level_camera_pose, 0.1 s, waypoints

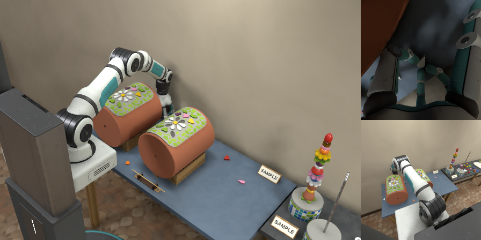R -50 1290 1706, -5 100 -3, 81 5 58, 22, tips 0 -19 132, 112 -36 130, 11 15 133, -11 15 133, -113 -36 129. Base. Camera 1298, 3 61 79, 100 -4 0
R488823676495600497581505558022t500500500i500500500m500500500r500500500l500500500 B500500500

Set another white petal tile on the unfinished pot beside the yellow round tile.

R488824676495600497582505557011t500505500i501500499m496495500r504494500l501500501
